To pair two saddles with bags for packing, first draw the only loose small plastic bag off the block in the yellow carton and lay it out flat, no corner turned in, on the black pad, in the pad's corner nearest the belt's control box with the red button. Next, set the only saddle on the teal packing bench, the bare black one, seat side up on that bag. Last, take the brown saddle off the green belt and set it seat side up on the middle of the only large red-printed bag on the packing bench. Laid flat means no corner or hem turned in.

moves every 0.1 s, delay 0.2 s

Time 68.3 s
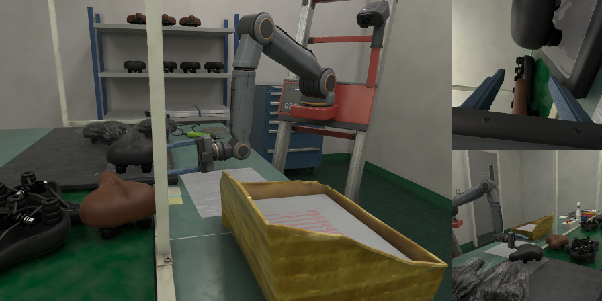C515 R446582506406509468509600502084e529473543

R475503452500498499500
R477503455500498499500
R480502462
R486502474
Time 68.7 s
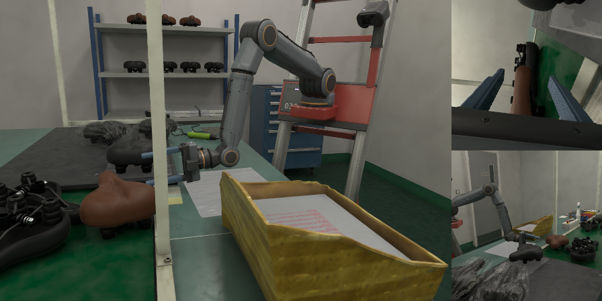C515 R435583486407509466509600503084e530479537

R492501486500499500500
R497501494
hold
hold
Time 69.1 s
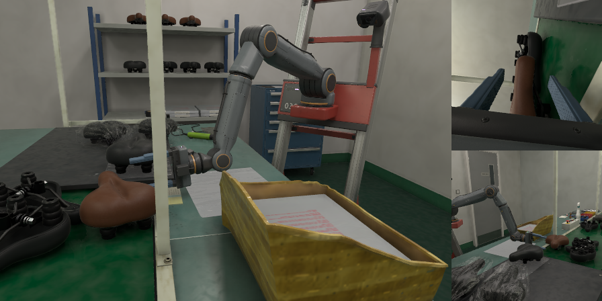C515 R431584478407509465509600503084e530483535

hold
R497499497
R493499491
R487500484
R480500479
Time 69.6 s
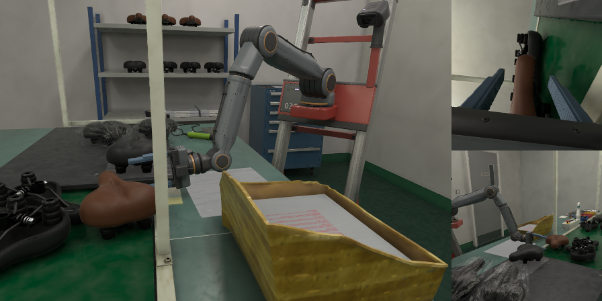C515 R430584477407509464509600503084e530483535

R469502479
R462503481
R464504486
R471503489
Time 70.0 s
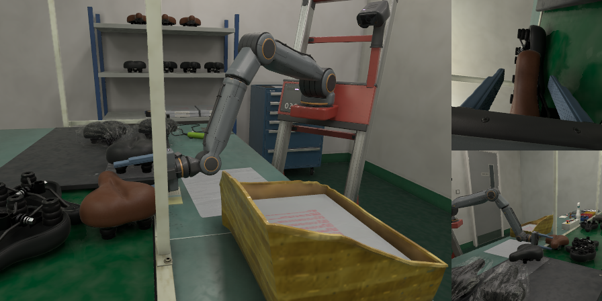C515 R418585468407509465509600503084e528491534

R480502494
R487501496
R494500498
R498501499
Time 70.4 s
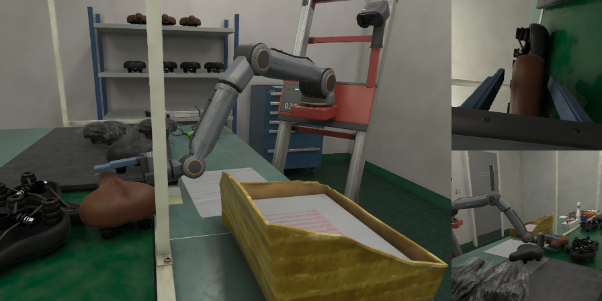C515 R409585465407509464509600503084e525497534

hold
R500500500
R500499500500500500460
R500499500500500500460
R500500500500500500460
R500500500500500500460
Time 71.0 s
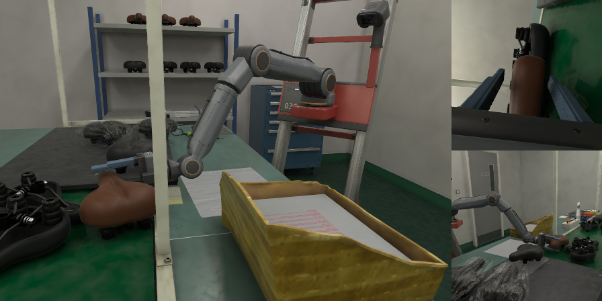C515 R408586464407509464509600503084e525498534

R500500500500500500460
R500499500500500500490
R500499500500500500490
R500499500500500500490
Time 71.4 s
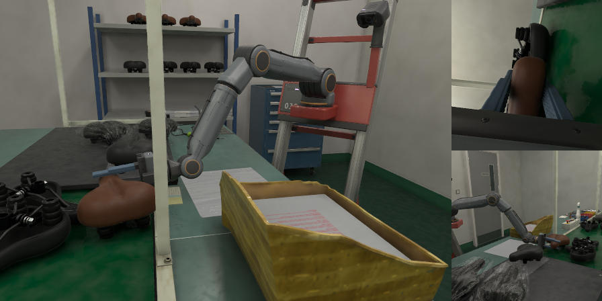C515 R408586464407509464509600504048e525498534

hold
R500500500499500499500
hold
hold
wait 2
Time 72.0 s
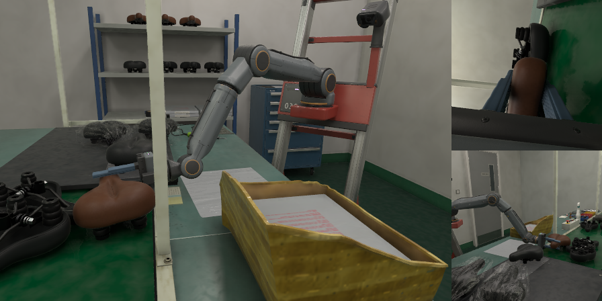C515 R408586464407510464509600504047e525498534

R500498500
R500493500499500500500
R501485501498500501500
R505473504496500502500
R511465508494501502500
R524472518495502501500
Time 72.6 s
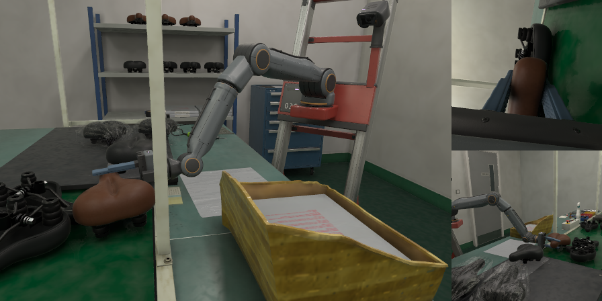C515 R409582465407508464508600503047e525494535

R537485526497503500500
R544494532499503500500
R546497533499503500500
R545500534499504500500
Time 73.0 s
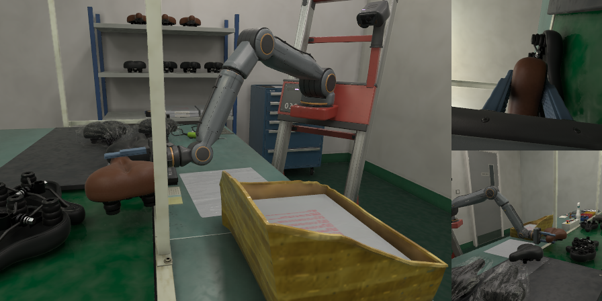C515 R420572473406505466506600498047e530479537

R545500533499504500500
R546500533500504500500
R546500534500504500500
R545500533499504500500
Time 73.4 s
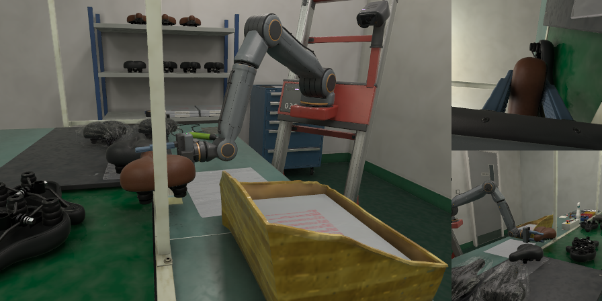C515 R439572487405505470506600497047e536470537

R545500533499504499500
R545500534499504500500
R545500534500504500500
R545500534500504500500
